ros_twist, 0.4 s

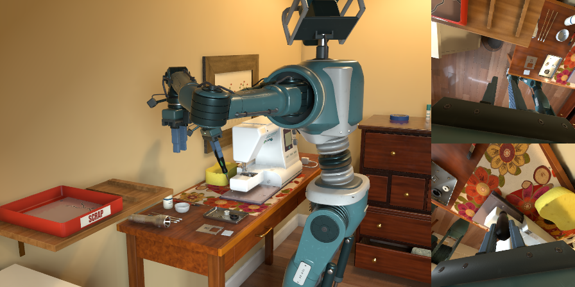R 512 -190 945, -27 -17 -95, 79 -61 -11, 25. L 358 328 1095, 1 0 -100, 1 -100 0, 24. Base. Camera -365 1397 1382, 48 -85 -21, -87 -49 -2

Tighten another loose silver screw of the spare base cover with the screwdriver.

right_twist: {linear: {x: 0.000, y: 0.000, z: 0.007}, angular: {x: 0.41, y: 0.27, z: 1.42}}
right_gripper: {position: 0.000}
left_twist: {linear: {x: 0.000, y: 0.000, z: 0.000}, angular: {x: 0.00, y: 0.00, z: 0.00}}
left_gripper: {position: 0.025}
cmd_vel: {linear: {x: 0.000, y: 0.000}, angular: {z: 0.000}}
